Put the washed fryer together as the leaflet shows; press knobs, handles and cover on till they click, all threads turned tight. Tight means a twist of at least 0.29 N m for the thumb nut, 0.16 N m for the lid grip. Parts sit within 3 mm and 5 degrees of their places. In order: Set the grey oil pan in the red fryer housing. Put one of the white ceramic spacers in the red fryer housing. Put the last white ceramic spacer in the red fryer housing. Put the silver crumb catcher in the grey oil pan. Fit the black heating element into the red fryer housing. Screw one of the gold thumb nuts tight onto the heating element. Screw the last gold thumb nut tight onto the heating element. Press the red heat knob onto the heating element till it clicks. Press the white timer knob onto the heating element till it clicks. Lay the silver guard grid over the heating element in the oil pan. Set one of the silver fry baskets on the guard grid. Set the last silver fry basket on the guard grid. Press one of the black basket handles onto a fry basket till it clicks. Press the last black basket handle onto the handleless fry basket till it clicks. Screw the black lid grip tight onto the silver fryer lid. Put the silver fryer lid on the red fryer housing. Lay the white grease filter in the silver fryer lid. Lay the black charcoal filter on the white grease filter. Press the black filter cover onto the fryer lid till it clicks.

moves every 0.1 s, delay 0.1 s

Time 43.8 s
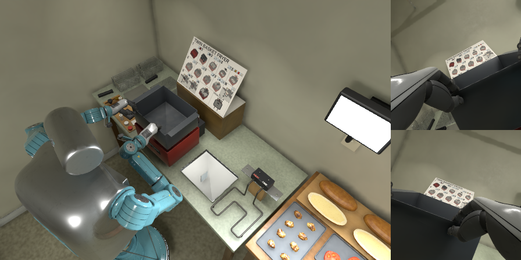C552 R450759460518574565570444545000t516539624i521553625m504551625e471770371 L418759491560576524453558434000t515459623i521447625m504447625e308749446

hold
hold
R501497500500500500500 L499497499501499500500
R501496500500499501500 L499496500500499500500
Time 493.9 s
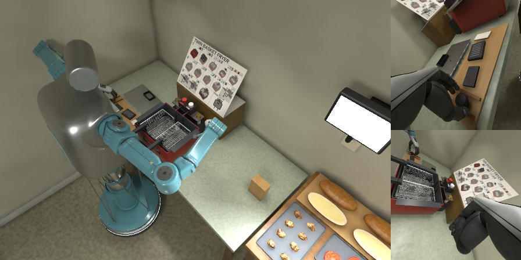C552 R517749440500600500497500600000t521544581i517548624m506544575e475708362 L350822577500600500402500482044t515483624i521423625m504424625e291712562

L500503500
hold
L500500500
hold
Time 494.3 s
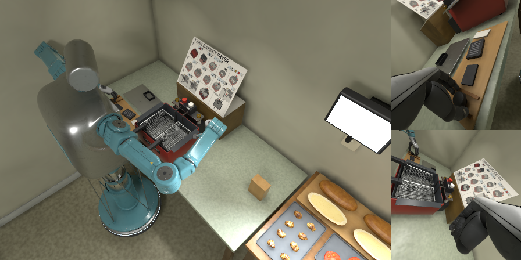C552 R517749440500600500497500600000t521544581i517548624m506544575e475708362 L350824577500600500402500482044t515483624i521423625m504424625e292714562

hold
Lt500496500i500503500m500502500
Lt500491500i500508500m500508500
Lt500495500i500506500m500506500
Lt500494499m500502499
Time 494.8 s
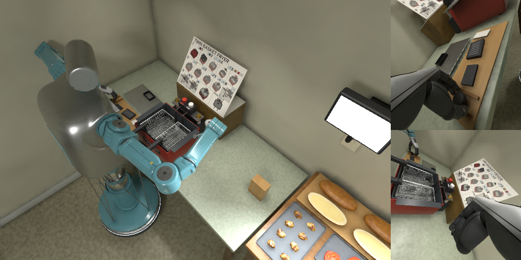C552 R517749440500600500497500600000t521544581i517548624m506544575e475708362 L350824577500600500402500482034t515478624i521428625m504428625e292714562

Lt500499500i500501500m500501500
Lt500497500i500505500m500504500
Lm500504501
Lt500501500i500500499m500504500
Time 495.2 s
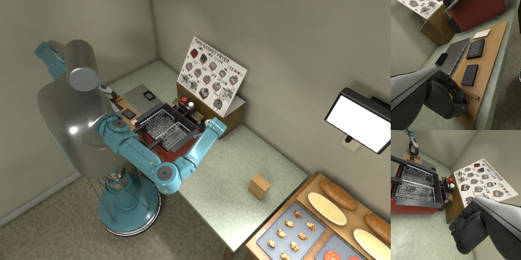C552 R517749440500600500497500600000t521544581i517548624m506544575e475708362 L350824577500600500402500482029t515476624i521431626m504431625e292714562

Lt500494499i500503499m500501500
Lt501485497i500509498m500503499
Lt502479494i499513497m500504498
Lt501484496i499510498
